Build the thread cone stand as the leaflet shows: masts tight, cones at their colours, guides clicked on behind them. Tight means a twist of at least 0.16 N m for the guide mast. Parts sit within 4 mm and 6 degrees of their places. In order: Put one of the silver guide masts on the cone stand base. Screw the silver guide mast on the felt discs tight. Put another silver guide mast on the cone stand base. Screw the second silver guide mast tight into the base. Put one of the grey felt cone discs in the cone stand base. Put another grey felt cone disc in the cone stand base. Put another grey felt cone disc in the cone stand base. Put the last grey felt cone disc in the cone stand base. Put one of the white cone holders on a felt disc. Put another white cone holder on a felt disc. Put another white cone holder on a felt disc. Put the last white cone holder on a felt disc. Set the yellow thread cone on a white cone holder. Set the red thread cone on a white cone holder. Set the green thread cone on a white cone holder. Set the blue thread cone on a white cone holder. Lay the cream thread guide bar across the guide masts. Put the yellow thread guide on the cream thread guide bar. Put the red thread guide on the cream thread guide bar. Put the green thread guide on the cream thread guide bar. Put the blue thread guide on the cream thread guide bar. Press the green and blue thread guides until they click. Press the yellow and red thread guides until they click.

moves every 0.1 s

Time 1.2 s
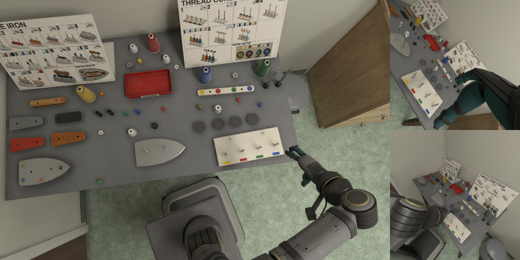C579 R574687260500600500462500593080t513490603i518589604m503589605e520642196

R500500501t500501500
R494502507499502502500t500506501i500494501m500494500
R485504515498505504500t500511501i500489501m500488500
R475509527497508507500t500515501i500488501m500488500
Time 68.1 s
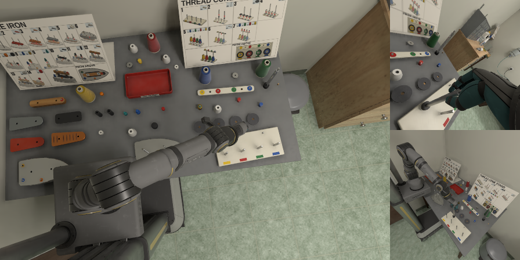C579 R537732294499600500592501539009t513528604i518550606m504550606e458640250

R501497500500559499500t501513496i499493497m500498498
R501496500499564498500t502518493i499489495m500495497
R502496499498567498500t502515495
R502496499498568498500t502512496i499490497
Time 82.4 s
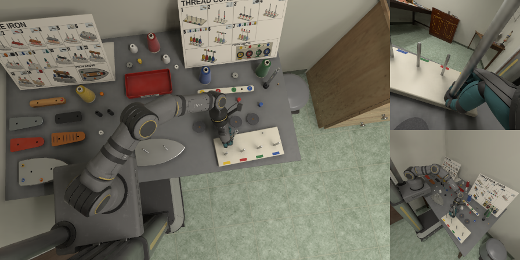C579 R537765294537593498493500400016t510524604i518553606m502553605e461680291

R499500501500521500500
R500500501500522500500
R500500501500523500500
R501500501500523500500
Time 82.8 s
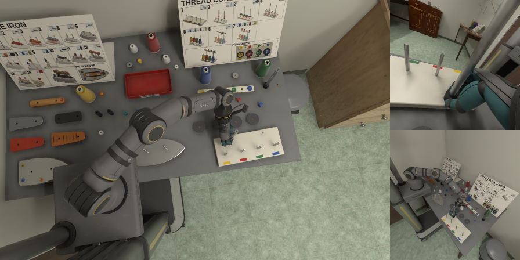C579 R537765294536593489470500405016t511524604i518553606m503552605e466688289

R501500502500523500500
R500500501500518500500
R499500500500512500500
hold
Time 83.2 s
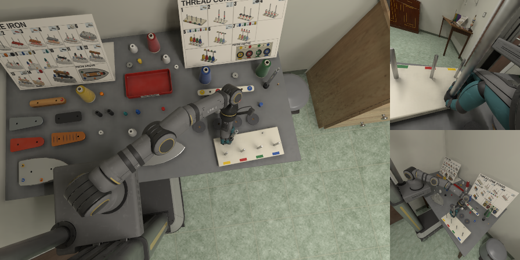C579 R538765294532593481450500413016t509524604i518553606m503553605e473703282

hold
Rt510531486
R499500500500500500500
hold
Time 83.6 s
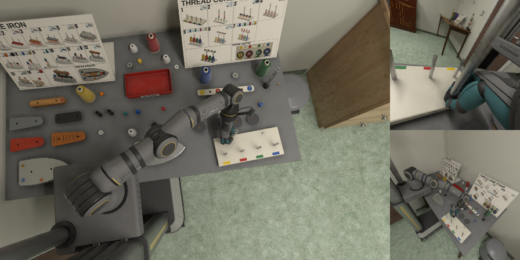C579 R537765294532593481448500414016t510524604i518553606m503553605e473705281

R499499500
hold
hold
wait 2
Rt511531486i498476489
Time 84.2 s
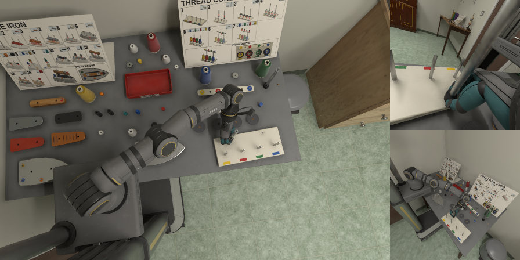C579 R537765294532593481448500414016t510524604i518553606m503553605e473705281

hold
hold
Rt510530487i498477490m501489495
Rt505515496i498489496m500495498
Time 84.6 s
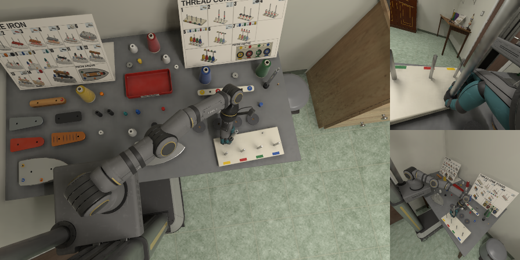C579 R537765294532593481449500414016t510524604i518553606m503553605e473705281

Rt499500500i501500500m500501500
Rt500499500i501501500
Rt500499500i500501500m500502500
Rt501499500i500502500m500502500
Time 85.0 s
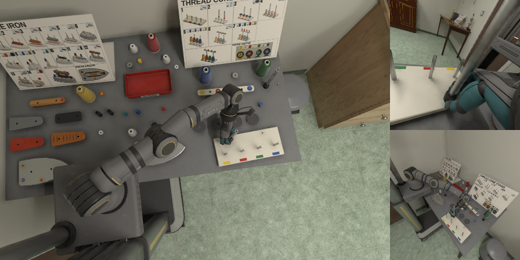C579 R537765294532593481448500414021t509521604i519555606m503554605e473705281

Rt501497500i500503500m500504500
Rt502492500i500509499m500508500
Rt503490500i499510499m501509500
Rt502494500i499507499
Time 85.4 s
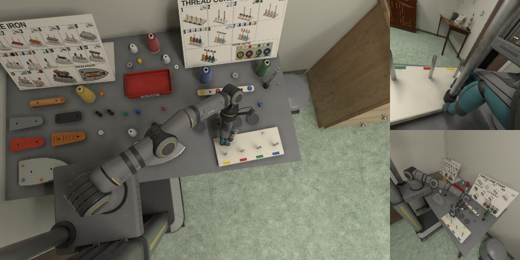C579 R537765294532593481448500414037t512513605i518564605m503563605e473705281

Rt501498500
hold
Rt500501500m500501500
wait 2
R500500501500494500500
R500500500500487500500
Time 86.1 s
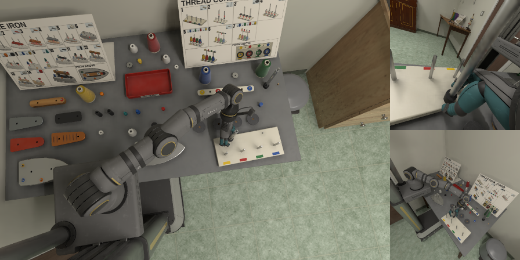C579 R537765294532593481448500414039t512513604i518565605m504565605e473704281

R499499500500481500500
R498499499500479500500
R498499498500478500500
R499499498500477499500
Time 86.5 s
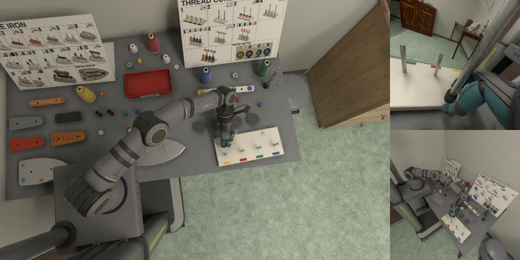C579 R538765294535593488469500405039t512513604i518565605m504565605e467689289

R499499499500477499500
R499499499500478500500
R499499499500483500500
R499499499
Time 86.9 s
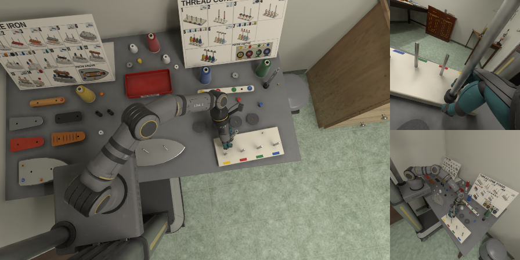C579 R537765294537593497490500400039t512513604i518565605m504565605e461680291

hold
Rt500502500i500499500m500498500
Rt500505500i500495500m500495500
Rm500495500
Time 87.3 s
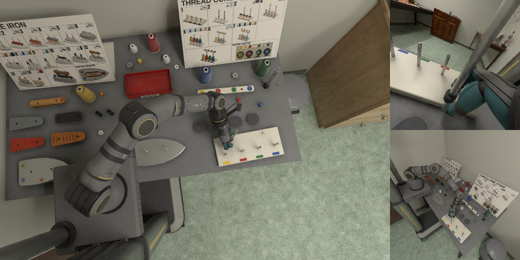C579 R537765294538593499496500400036t512515605i518564605m504563605e460679292

Rt500505500i500496500m500495500
Rt500504500i500496500m500495500
Rt500504500i500496500m500495500
Rt500504500i500496500m500495500
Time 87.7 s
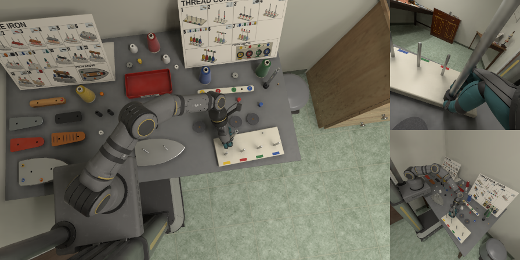C579 R537765294538593499496500400025t512520605i518558605m504557605e460679292

Rt500505500i500496500m500495500
Rt501500500i500496500m500495500
Rt500499500i500496500m500499500
Rt501510497i499495498m500497498
Rt502523492i499489496m500493496
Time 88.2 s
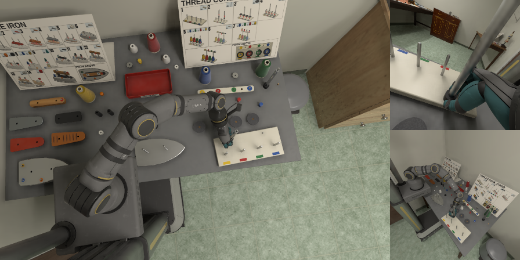C579 R537765294538593499496500400019t513522604i518554605m504553605e460679292

Rt504533486i499482493m500489495
Ri499482493
Ri499482493
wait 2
R499499500500507500500
R499499501500514500500
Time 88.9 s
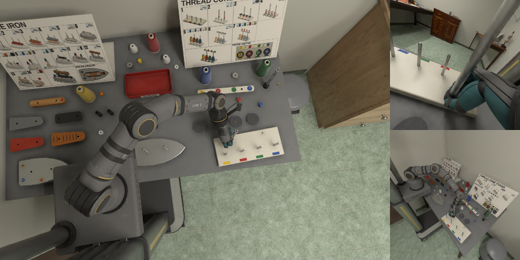C579 R537765294537593498495500400017t512524604i517554605m503553605e460679292

R500500501500520500500
R500500501500522500500
R499500501500523500500
R499500501500523500500
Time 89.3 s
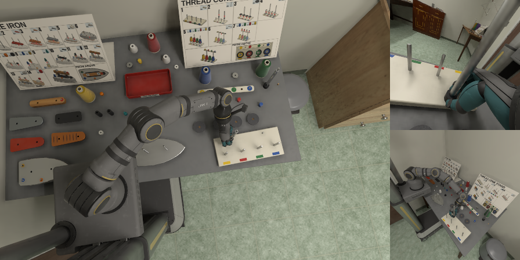C579 R538765294536593490473500404017t509524604i518554605m503553605e465687290

R500500501500523500500
R499500501500522500500
R498500501500516500500t510529487i499481492m501488494
hold
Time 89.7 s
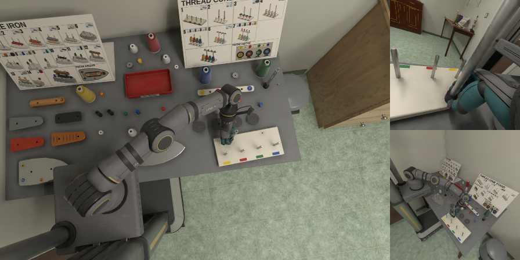C579 R538765294533593482453500412016t506525603i518554605m503554606e472700283

Rt512528488m501487494
R498500500500502500500
Rt513529487
hold
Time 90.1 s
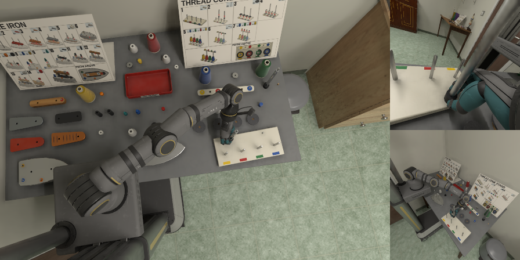C579 R538765294532593481449500414016t507525603i518554605m504554605e473704282

hold
Rt514529487
Rt507515496i499490497m500493498
Rt499500500i500499500m500499500
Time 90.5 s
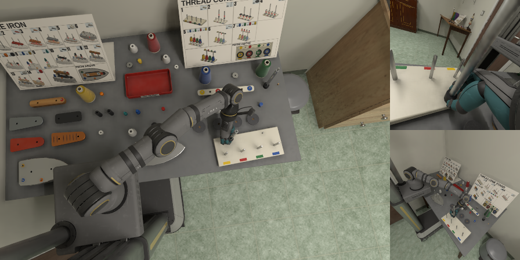C579 R538765294532593481449500414016t508525603i518554605m504554605e473704281

Rt499499500i500501500m500501500
Rt500499500i500502500m500502500
Rt501499500i500502500m500503500
Rt501498500i500503500m500503500
Rt503492500i500508500m500508500
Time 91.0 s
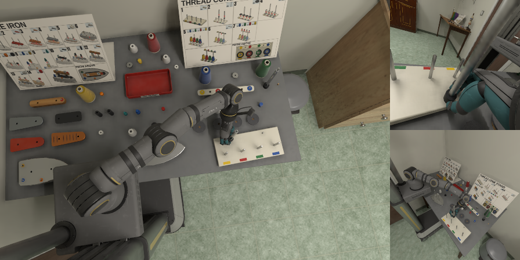C579 R537765294532593481448500414023t507521604i519557605m503557606e473704281

Rt505489500i499508500m500508499
Rt504493501
Rt503497501m500503500
hold
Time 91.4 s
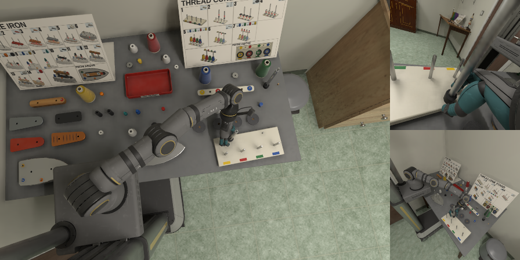C579 R537765294532593481448500414039t512513605i518565605m503565605e473704281

Rt501501500
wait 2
R500500500500493500500
R500500500500486500500
R499499500500480500500
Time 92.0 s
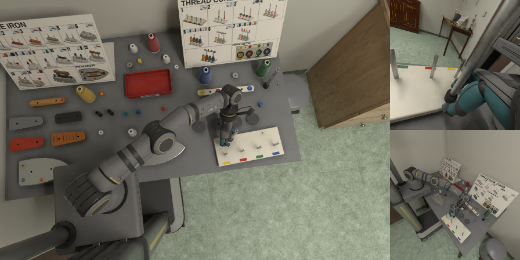C579 R538765294533593482453500412038t512514604i518565605m503565605e471699284

R498499499500478500500
R498499499500477500500
R499499498500477500500
R499499499500477500500
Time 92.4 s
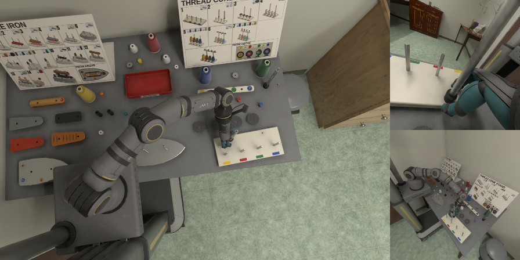C579 R538765294536593491476500403038t512514604i518565605m503565605e464686290

R499499499500478500500
R498499500500484500500
hold
hold
